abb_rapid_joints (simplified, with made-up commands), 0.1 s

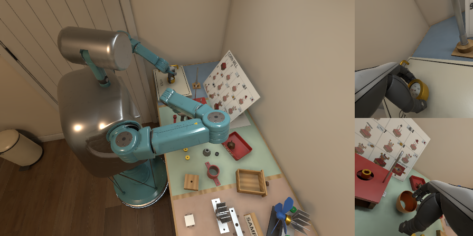R joints 104 21 -106 130 64 -108 148, 400 -114 908, 0 0 -100, 77 -64 0, 72, tips 15 3 124, 21 90 125, 4 90 126. L joints 91 58 -107 114 40 -83 114, 501 339 831, 0 0 -100, -69 -72 0, 51, tips 16 -13 124, 21 -79 125, 4 -79 125. Torso joints 262. Base. Camera 121 -550 1666, 25 53 -81, 89 -46 -4
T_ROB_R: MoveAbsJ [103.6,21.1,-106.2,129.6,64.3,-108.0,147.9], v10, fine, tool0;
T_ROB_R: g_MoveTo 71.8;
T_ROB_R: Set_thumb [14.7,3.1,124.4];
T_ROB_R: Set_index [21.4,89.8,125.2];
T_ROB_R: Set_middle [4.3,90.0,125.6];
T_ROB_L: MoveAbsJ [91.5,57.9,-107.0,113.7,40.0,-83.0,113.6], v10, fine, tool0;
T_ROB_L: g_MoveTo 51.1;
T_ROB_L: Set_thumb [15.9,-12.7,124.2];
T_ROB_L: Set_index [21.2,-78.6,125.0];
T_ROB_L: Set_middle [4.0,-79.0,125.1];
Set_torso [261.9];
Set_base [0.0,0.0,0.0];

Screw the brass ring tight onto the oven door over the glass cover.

T_ROB_R: g_MoveTo 71.6;
T_ROB_R: Set_thumb [14.8,3.1,124.4];
T_ROB_R: Set_index [21.4,90.0,125.2];
T_ROB_R: Set_middle [4.3,90.2,125.6];
T_ROB_L: MoveAbsJ [93.3,67.1,-110.1,116.8,35.0,-61.7,88.9], v400, fine, tool0;
T_ROB_L: g_MoveTo 35.8;
T_ROB_L: Set_thumb [15.6,-29.5,122.2];
T_ROB_L: Set_index [21.0,-67.9,124.1];
T_ROB_L: Set_middle [4.1,-72.2,124.3];
Set_base [0.0,0.1,0.0];
